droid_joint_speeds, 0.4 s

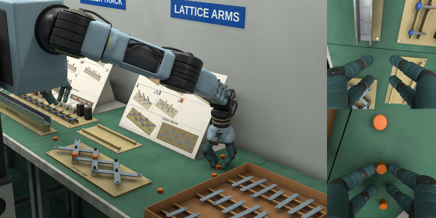R joints 65 33 -95 55 84 -59 -96, 564 -269 17, 6 4 -100, -49 87 1, 17, tips 19 -16 131, 19 17 131, -19 15 131, -19 -15 131. L joints 76 93 -103 127 -100 63 39, 327 335 131, 2 -14 -99, 100 9 1, 23, tips 19 20 131, 19 -20 131, -19 -20 132, -19 20 131. Torso joints 791. Base. Camera -491 -1167 662, 63 70 -32, 74 -67 1

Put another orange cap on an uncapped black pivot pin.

[0.00, 0.00, 0.00, -0.01, 0.00, 0.00, 0.00, 1.00, 0.000, 0.004, 0.001, 0.000, 0.000, 0.000, 0.000, -0.014, 0.000, 0.000, 0.015, 0.000, 0.00, 0.00, 0.00, 0.00, 0.00, 0.00, 0.00, 0.79, 0.000, 0.000, 0.000, 0.000, 0.000, 0.000, 0.000, 0.000, 0.000, 0.000, 0.000, 0.000, 0.000, 0.000, 0.000, 0.000]
